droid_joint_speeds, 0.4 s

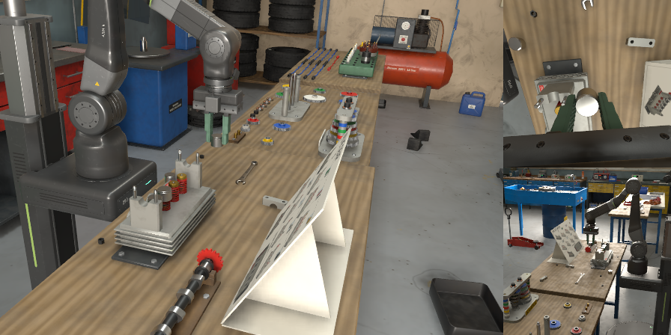R joints -3 16 103 0 61 93, 424 -42 1013, 0 1 -100, 100 1 0, 30. Torso joints 445. Base. Camera 797 -1052 1400, -25 88 -40, 96 29 5

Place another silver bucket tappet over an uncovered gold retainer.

[0.60, -0.07, 0.23, 0.00, -0.16, -0.60, 0.81, 0.000, 0.000, 0.000, 0.000]
